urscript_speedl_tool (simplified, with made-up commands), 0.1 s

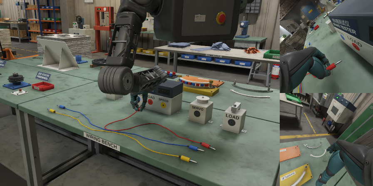R 471 105 1606, -6 100 6, 100 6 4, 96, tips 15 -12 123, 21 106 124, 4 106 125, -13 107 122. L 2 482 1195, -3 100 -4, 83 0 -55, 8, tips 15 -35 124, 24 -60 125, 7 -56 125, -10 -42 56. Base. Camera 536, 0 32 95, 100 -1 0

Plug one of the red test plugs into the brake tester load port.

right: speedl(in_tool([0.000, 0.000, 0.000, 0.00, 0.00, 0.00]), a=5)
right: rq_move(0)
right: set_thumb([0.000, 0.000, 0.000])
right: set_index([0.000, 0.000, 0.000])
right: set_middle([0.000, 0.000, 0.000])
right: set_ring([0.000, 0.000, 0.000])
left: speedl(in_tool([0.000, 0.000, 0.000, 0.00, 0.00, 0.00]), a=5)
left: rq_move(255)
left: set_thumb([0.000, 0.000, 0.000])
left: set_index([0.000, 0.000, 0.000])
left: set_middle([0.000, 0.000, 0.000])
left: set_ring([0.000, 0.000, 0.000])
set_base([0.000, 0.000, 0.00])
